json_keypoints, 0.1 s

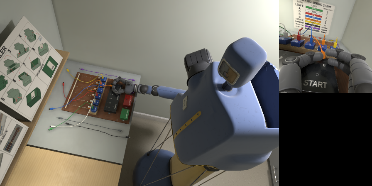R 498 -569 62, 96 -23 -13, -21 -97 15, 8, tips 0 -17 160, 15 9 157, -15 17 160. Base. Camera 511 478 1557, -13 -54 -83, -99 5 12
{"arm": {"points": [382.6, -541.1, 77.3, 501.3, -555.6, 59.9, 495.4, -582.4, 64.2], "thumb": [0.0, -17.3, 159.5], "index": [15.2, 8.5, 156.9], "middle": [-15.2, 17.5, 160.1]}, "base": [0.0, 0.0, 0.000]}

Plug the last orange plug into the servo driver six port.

{"arm": {"points": [383.3, -541.9, 79.5, 502.7, -552.4, 61.0, 495.4, -586.3, 66.6], "thumb": [0.0, -20.3, 158.5], "index": [15.2, 15.9, 158.9], "middle": [-15.2, 18.5, 160.1]}, "base": [0.1, -0.1, 0.000]}
